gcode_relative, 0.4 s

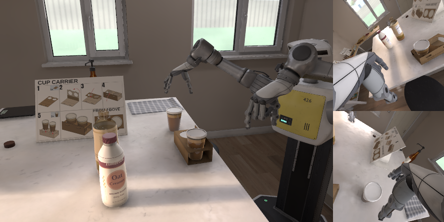R 559 -380 202, 0 0 -100, 64 -77 0, 104, tips 9 -10 133, 25 110 136, 7 112 135, -12 113 131. L 609 118 217, 0 0 -100, -95 30 0, 53, tips 11 -3 134, 16 -98 136, 7 -47 80, -11 -44 71. Base. Camera 1289 545 540, -54 -76 -35, -81 58 -1

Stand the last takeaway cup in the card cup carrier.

T1 G91 G1 X14.5 Y3.3 Z-27.3
T2 G91 G1 X0.0 Y0.0 Z0.0 A0.0 B0.0 C0.0 S52.7
